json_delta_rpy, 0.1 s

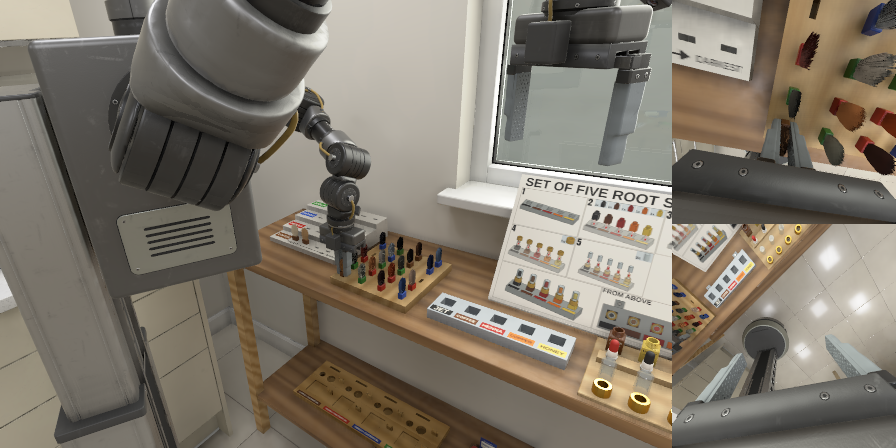R 430 -324 472, 0 0 -100, 0 -100 0, 110. L 401 223 36, 0 0 -100, 46 -89 0, 11. Base. Camera 54 -639 584, 33 85 -41, 92 -38 -6

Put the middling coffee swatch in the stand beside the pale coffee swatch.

{"left": {"position": {"x": 0.0, "y": 0.5, "z": 12.4}, "rotation": {"roll": 0.1, "pitch": 0.0, "yaw": -0.2}, "grip": 0.00}}
